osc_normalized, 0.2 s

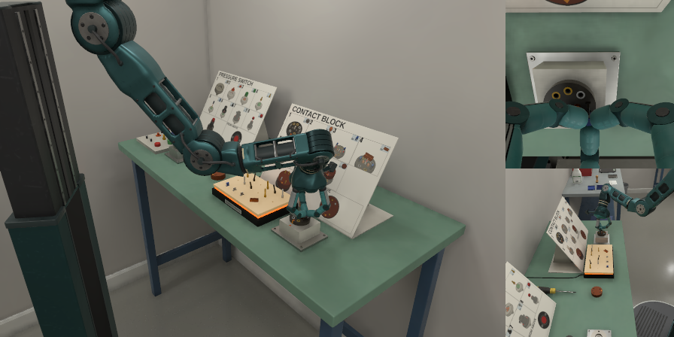R 528 -18 75, 0 0 -100, 1 -100 0, 4, tips 0 -11 136, 8 5 136, -8 5 136. Base. Camera 289 -900 650, 10 90 -43, 99 -11 -1

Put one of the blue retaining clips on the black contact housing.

[0.000, 0.002, -0.028, 0.000, 0.000, 0.000, 1.00, 0.000, 0.000, 0.000, 0.000, 0.000, 0.000, 0.000, 0.000, 0.000, 0.000, 0.000, 0.000]
